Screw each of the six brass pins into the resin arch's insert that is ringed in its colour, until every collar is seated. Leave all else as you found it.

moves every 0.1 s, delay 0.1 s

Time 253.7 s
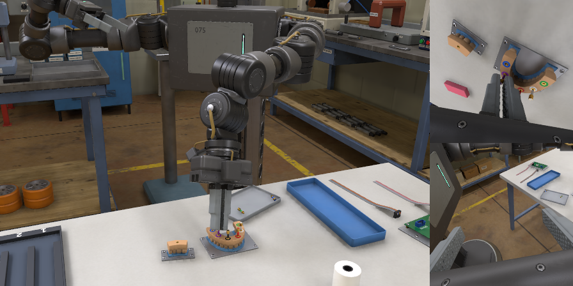C522 R435530553589542482484490402110e354546610 L502604420495586449587529540006e545541502

hold
L500500501499520489500
L500500501498539477500
L500500501497551469500
L500500501497553468500
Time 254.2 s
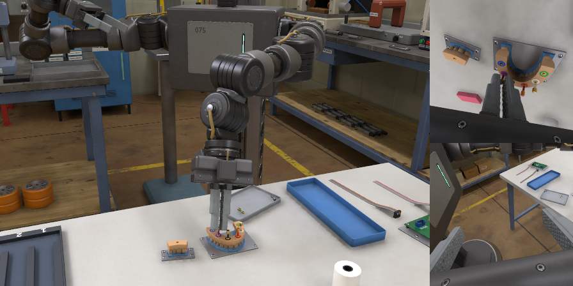C522 R435530553589542482485490402110e354546610 L502604420495586449599512510005e545540502

L500500501497553469506
L501500501497553468500
L501499500497553468500
L501499500497553468500
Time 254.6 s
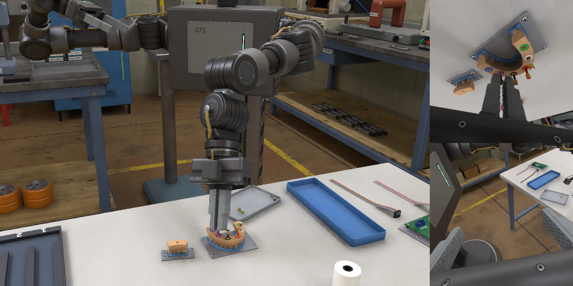C522 R435530553589542482485490402110e354546610 L502604420494586449572468438006e544536502

L501499500497553468500
L501499500496552469500
L500499500496552469506
L500499500496552469500
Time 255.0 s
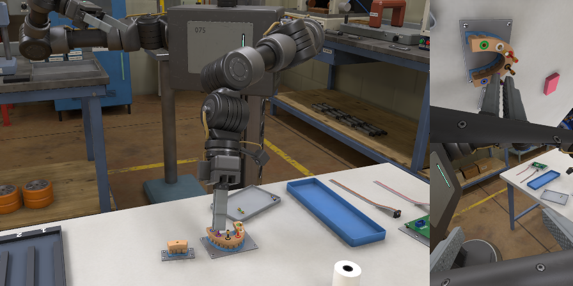C522 R435530553589542482484490402110e354546610 L502604420494586449499449414007e544532503

L500499500497552468500
L500499500497552469500
L500499500497552469500
L500499501497550471510
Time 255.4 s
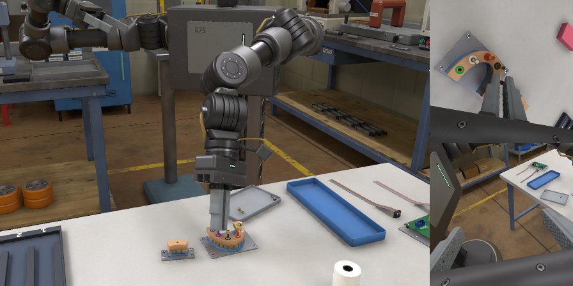C522 R435530553589542482485490402110e354546610 L502604420495586449434459438006e542528504

L500500501498534480506
L501500500499516490500
hold
hold
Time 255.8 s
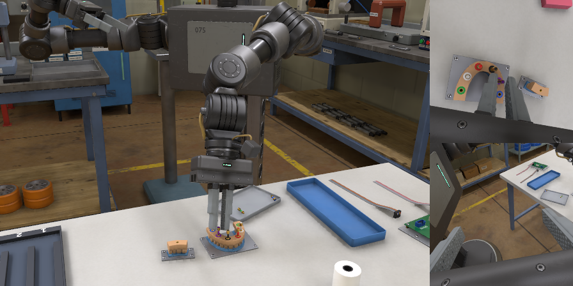C522 R435530553589542482485490402110e354546610 L502604420495586449407477471012e541525505

hold
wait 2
L500488500
L500478500500497502500
L500479500501481512500
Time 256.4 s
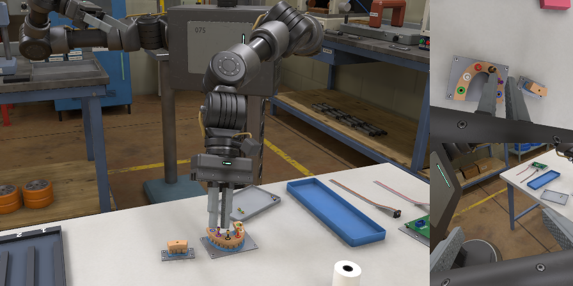C522 R435530553589542482484490402110e354546610 L502600420495586449408476469012e541522505

L500490501502462523500
L501497500503449531500
L501499499503446532500
L500498500503447532500
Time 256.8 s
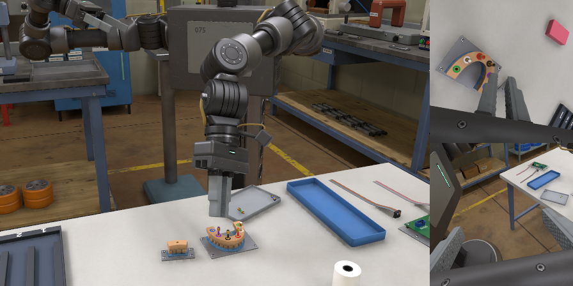C522 R435530553589542482484490402110e354546610 L502597420495586449453453426012e543524504

L500497501503447532500
L500497500503447532500
L500498500504446532500
L500499500504446532500
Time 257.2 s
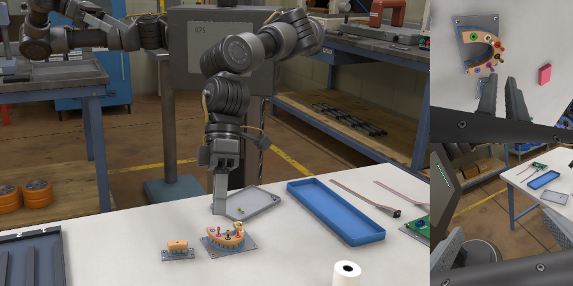C522 R435530553589542482485490402110e354546610 L502596420494586449523451416012e544527503

L500498500503446532500
L501498500503446532500
L500497500503447532500
L501498500503447532500
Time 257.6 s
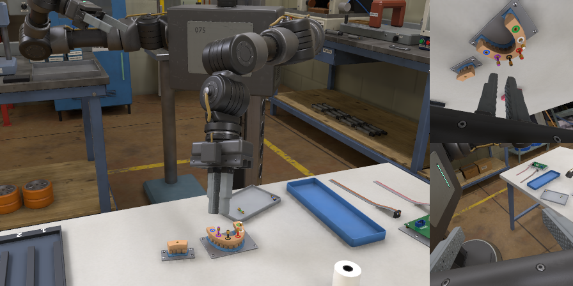C522 R435530553589542482485490402110e354546610 L502596420494586449592485464012e544532502

L500498502503449530500
L502500511500461518500
L504501523497476505500
L505503535496486496500
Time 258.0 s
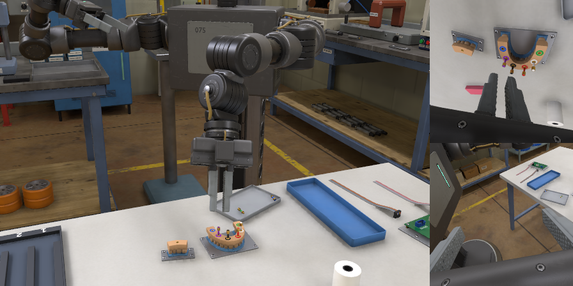C522 R435530553589542482485490402110e354546610 L503595423498585448598511514012e546534502

L508506543495489494500e513499496
L508509549495489493500e505488501
L510511552495489493500e495475504
L511512552496489493500e482468508
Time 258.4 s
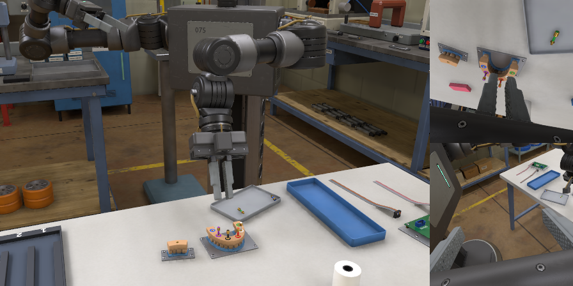C522 R435530553589542482485490402110e354546610 L506598442514580442595506530012e551531501

L513514548496489493500e475470511
L515517535495488493500e469480513
L514517522495489494500e468491512
L510512511497492496500e478497508
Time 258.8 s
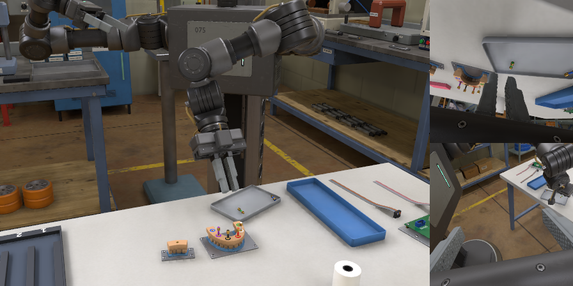C522 R435530553589542482485490402110e354546610 L510603455527575439591502542012e544523504

hold
hold
hold
hold
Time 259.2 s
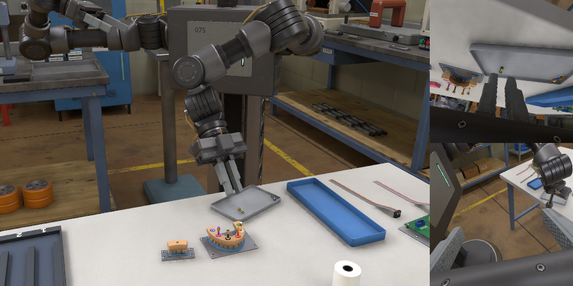C522 R435530553589542482485490402110e354546610 L512605457532573439588500547012e538522506

L503503494e499498501
L507506488e498497501
L509508485500499499500
L508510486
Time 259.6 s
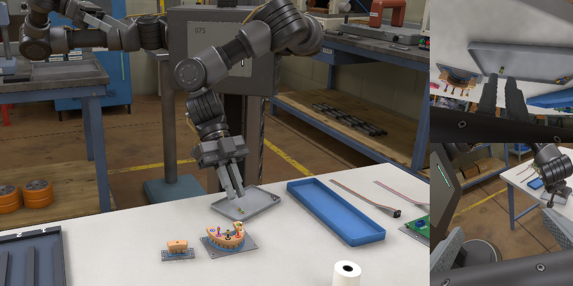C522 R435530553589542482484490402110e354546610 L513607453532573440588500547012e538522506

L505511492
L502509496
L501506500
L500505500
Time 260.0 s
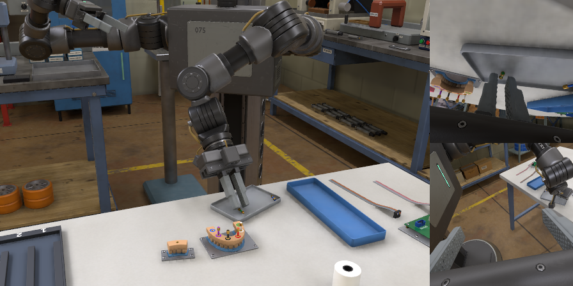C522 R435530553589542482484490402110e354546610 L515611451533573440588499548012e538525506

hold
hold
hold
L500501500501500500496
hold
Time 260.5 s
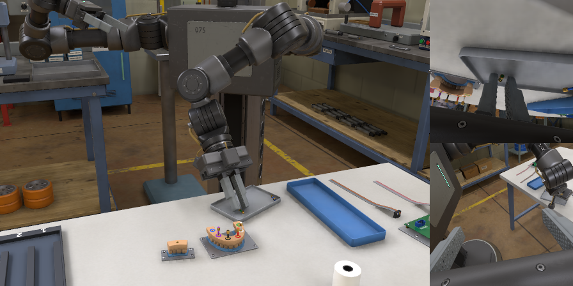C522 R435530553589542482485490402110e354546610 L515611451533573440588499548012e538525506

L500501500500500500496
L500501500500500500497
hold
hold
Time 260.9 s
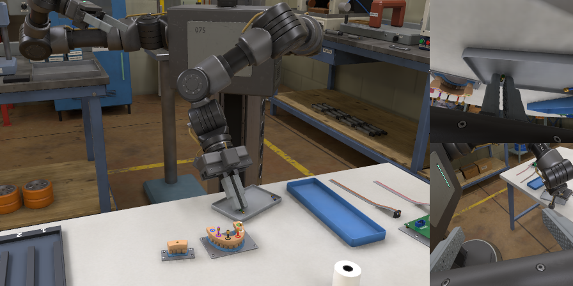C522 R435530553589542482485490402110e354546610 L515611451533573440588499548006e538525506

hold
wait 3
L501496500
L501489500
L500478500e503482503
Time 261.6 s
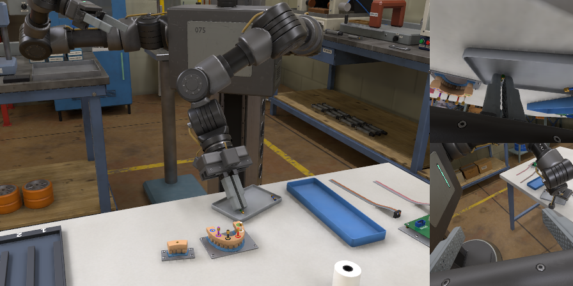C522 R435530553589542482484490402110e354546610 L514611451533573440588499548005e538525506

L500473501499497503500e499474506
L500478500493484514500e500481504
L500489500486468526500e500492502
L500497500481459533500e501500500
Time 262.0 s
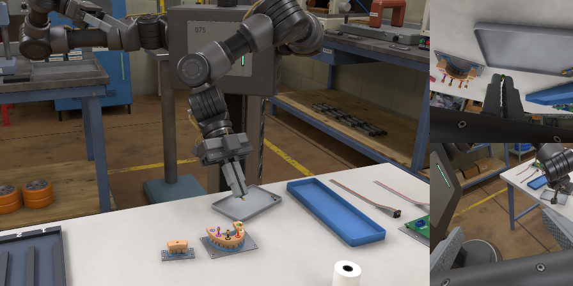C522 R435530554589542482485489402110e354546610 L515602451533573440581512558005e539517507

L500498499480456535500e499498501
L500498500480456535500e500498501
L500497500480456536500e500497501
L500497501480456536500e501499500
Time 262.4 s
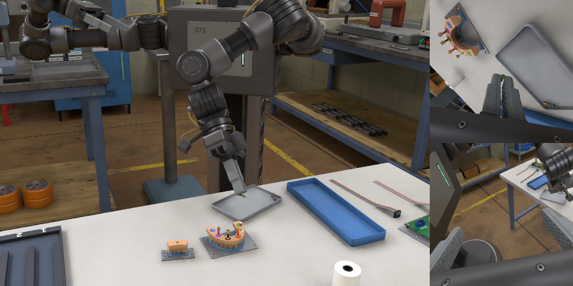C522 R435530553589542482485490402110e354546610 L514601451533573440530552580005e538517507

L501497500480456536500e501496501
L501498500481456536500e501498500
L500498500481456536500
L500498500480456536500e503503498
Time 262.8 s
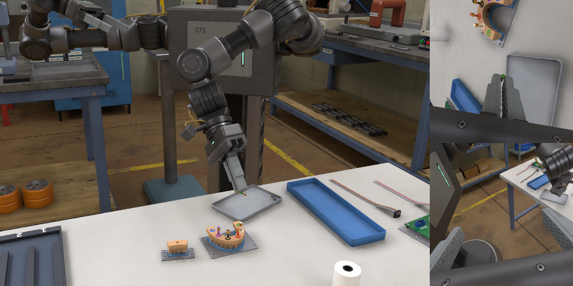C522 R435530553589542482485490402110e354546610 L515600451533573440457568559005e539516508

L501498499481459534500e504499499
L500494495488477529500
L499491491495498523500
L499490484498511518500
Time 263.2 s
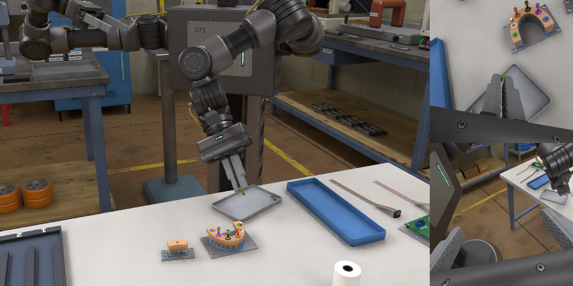C522 R435530553589542482485490402110e354546610 L514599450530574439412545512005e542516506

L498492478499514517500e562500489
L498494472499515517500e565512489
L497496469499515517500e564517492
L498497469498515517500
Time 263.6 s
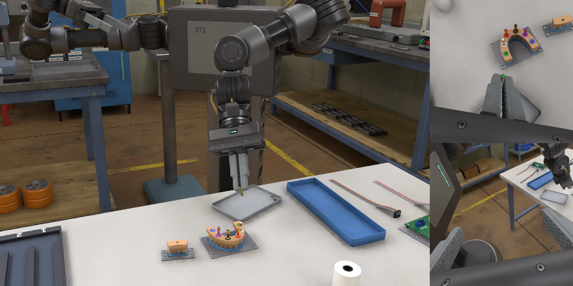C522 R435530553589542481484490402110e354546610 L514596443502577436406524525005e564515502

L498500472498515517500
L499504478498515517500
L499508484498514516500
L500512491498510511500
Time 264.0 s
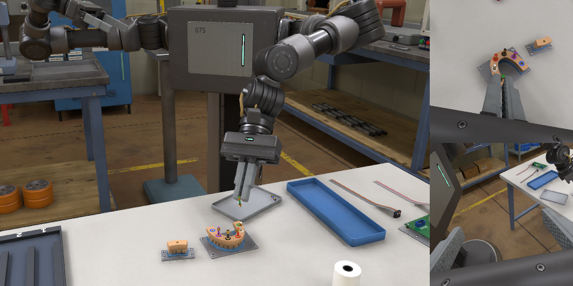C522 R435530553589542481484490402110e354546610 L513597431470572437410502544005e587525501

L500514497
L499514500
L499512501e498505499
L500507500500500500500
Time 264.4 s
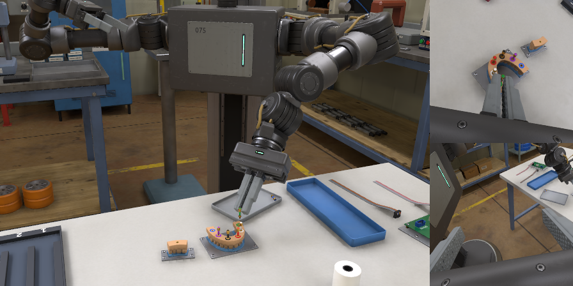C522 R435530553589542482484490402110e354546610 L513601430461569439414496550005e590529501

L501503500
hold
hold
hold
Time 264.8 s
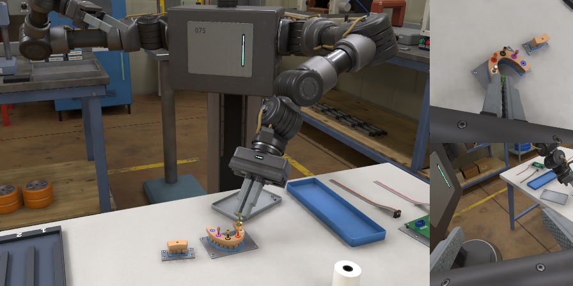C522 R435530553589542482485490402110e354546610 L513603430461569439414496550005e590530501

L499501500
L499502501
L499503501
L500504500
L500504500
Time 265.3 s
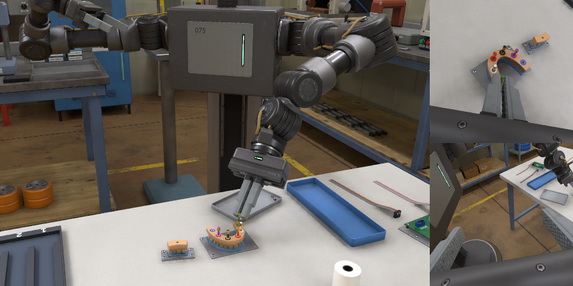C522 R435530553589542482485490402110e354546610 L512604430461569439413496550005e590530501

L501503500
hold
hold
hold
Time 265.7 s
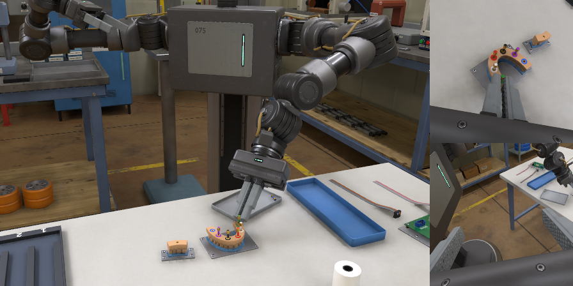C522 R435530553589542482485490402110e354546610 L512605430461569438414496550005e590531500

L500501500
L500500500500500500510
L500500500500500500507
hold
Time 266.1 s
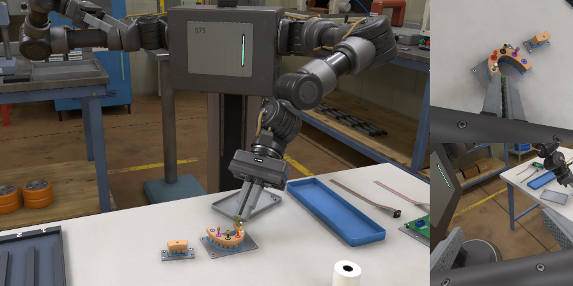C522 R435530553589542482484490402110e354546610 L512605430461568438414496550007e590531500

hold
L500500500501500499500
L500499500505499496500
L499498499510498492500
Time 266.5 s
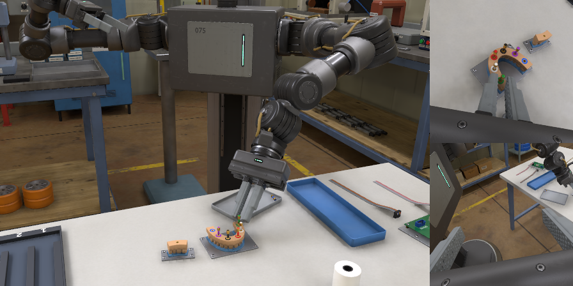C522 R435530553589542482484490402110e354546610 L513605430463571440413497550012e588530500

L499496498513498490500
L499496499514498489500
L500497499514498489500
L500497499514497489500
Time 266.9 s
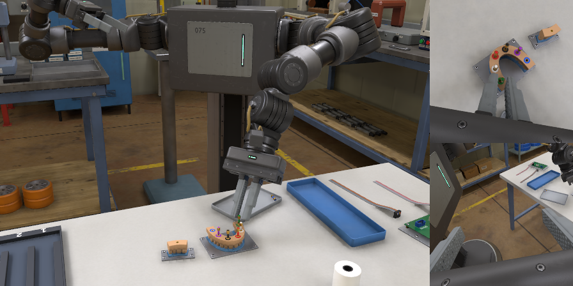C522 R435530553589542482484490402110e354546610 L512604429475585453412500547012e575525499

L500497499514497488500
L499497500513498489500
L498498500509499493500
hold
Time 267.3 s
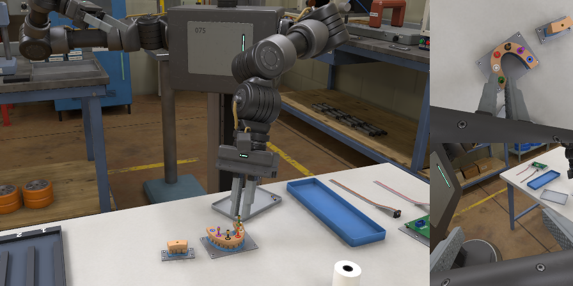C522 R435530553589542482484490402110e354546610 L512603429487593466411504545012e561524500

hold
hold
hold
L500499500500493502500
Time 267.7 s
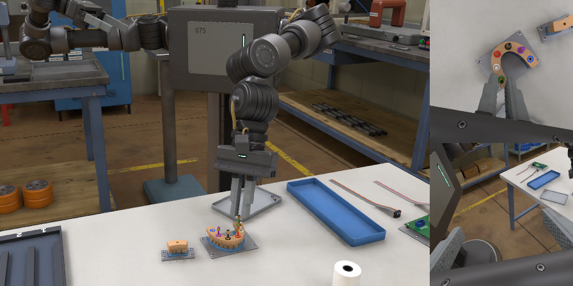C522 R435530553589542482485490402110e354546610 L512603429488594468411504545012e556525501

L501499499501484505500
L502500499504469510500e500503500
L502502499505456515500
L500502500506449518500
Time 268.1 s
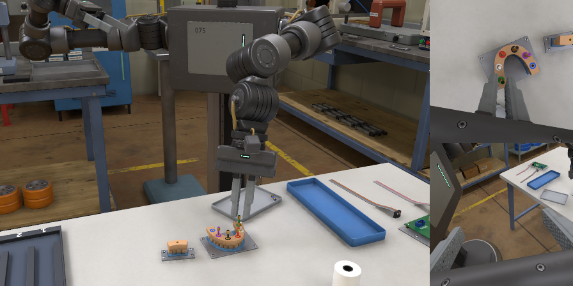C522 R435530553589542482484490402110e354546610 L512603429489594467401492510012e556526500

L500502501506450517497
L501501500504467511500
L501501500502487504497
L501500500
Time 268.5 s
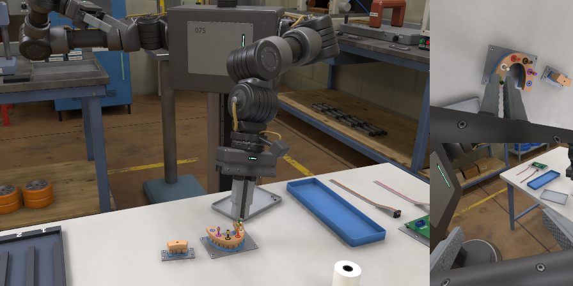C522 R435530553589542482484490402110e354546610 L512603429489594468409477464006e556530500

hold
hold
L501500500500500500497
hold
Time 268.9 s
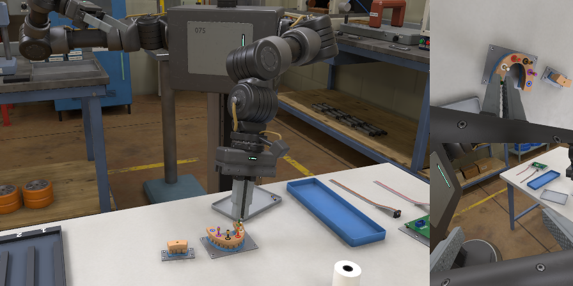C522 R435530553589542482485490402110e354546610 L512603429489594468409477465005e556530500

hold
L500500500497522493506
L500501500494544485500
L501501500493557481500
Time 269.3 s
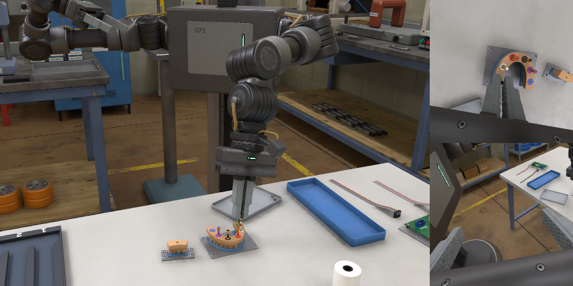C522 R435530553589542482485490402110e354546610 L512603429489594468403482481005e556530500

L501501500493558480500
L501501500494558480500
L502501500493558479500
L502501500493558479500e498492502
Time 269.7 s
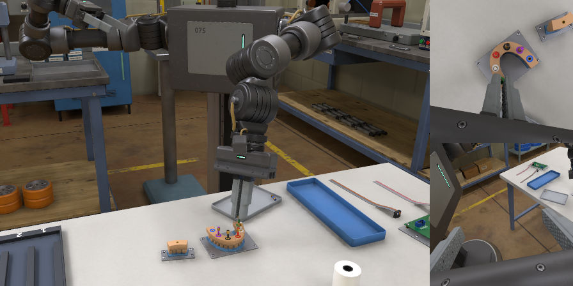C522 R435530553589542482484490402110e354546610 L512603429488594468424512564005e556525501

L502501500493558479500e499497501
L502501500493558479500e499501500
L502501499493558479500e499502500
L502501499492558479500e500500500
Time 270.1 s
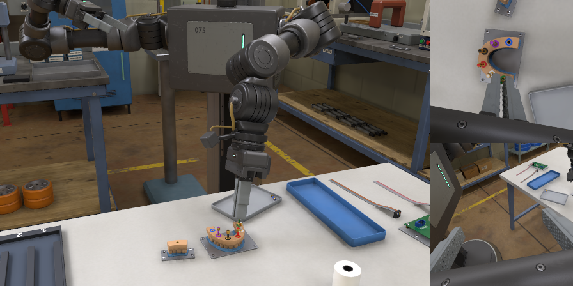C522 R435530553589542482485490402110e354546610 L512603429488594468496532595006e556524501

L502501499492558480500e500498500
L502501499492558479500e500499500
L502501499493558479500e499502500
L501501499493558479500e499503500
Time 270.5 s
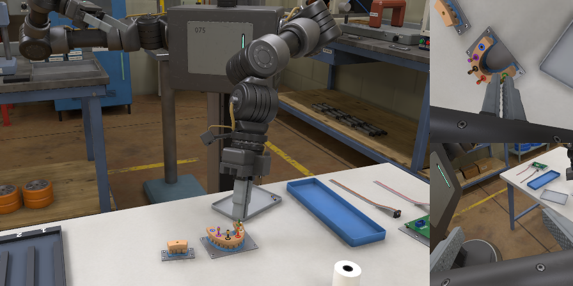C522 R435530553589542482485490402110e354546610 L512603429489594468563532571006e556523501

L501501499493558480500
L501502500493558480500e501499500
L501502500493559480500e502500500
L501502500493559480500e502503499
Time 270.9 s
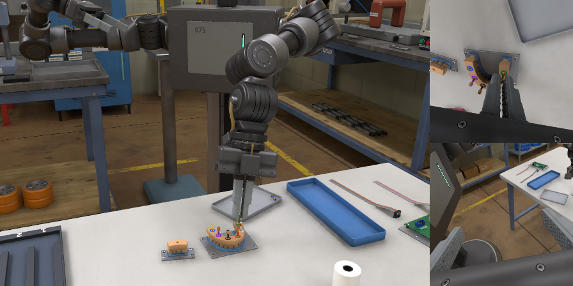C522 R435530553589542482485490402110e354546610 L512603429488594467599509491005e556523501

L502502500493558480500e500502499
L502502500493558479500e499501500
L502501500493558479500e499501500
L502501499493558479500e499502500
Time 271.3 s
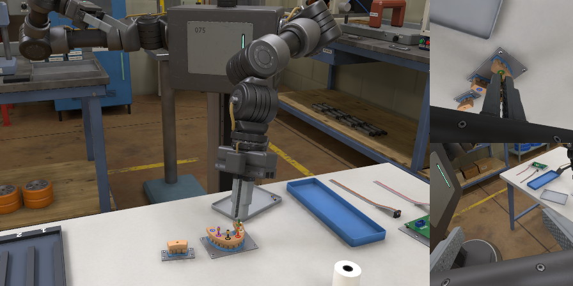C522 R435530553589542481484490402110e354546610 L512603429488594468564482425005e556524501

L502501499493559479500e499501500
L502501499493559479500e500499501
L502502499492558479500e499499500
L501502499492558479500
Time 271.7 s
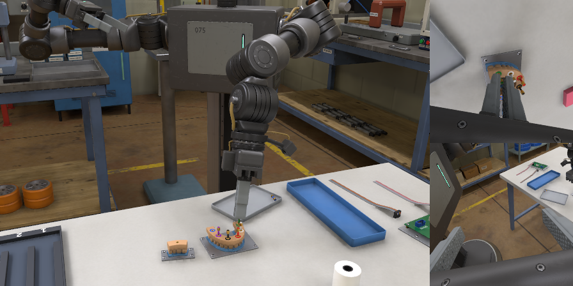C522 R435530553589542481484490402110e354546610 L512603429488594468496467406006e556524501

L501502499493558479500
L501502499493559479500
L501502500494555481510
L501501500496538487506
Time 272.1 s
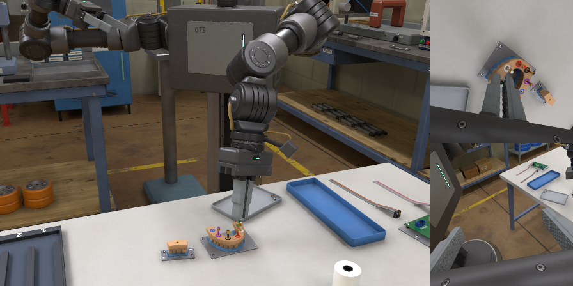C522 R435530553589542482485489402110e354546610 L512603429489594467424471442005e555520502

L501501500498518493500
L500500499
hold
hold
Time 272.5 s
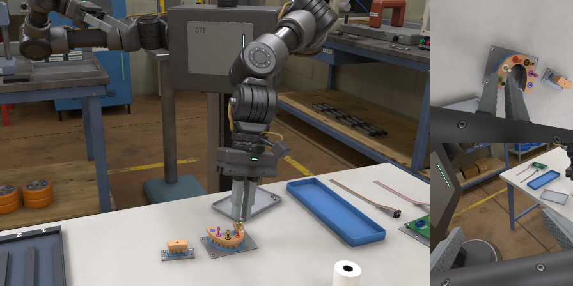C522 R435530553589542482485490402110e354546610 L513603429489594467410477463011e554518503

hold
hold
L500500500502480508500
L500500500505459515500
L500500500507445519500
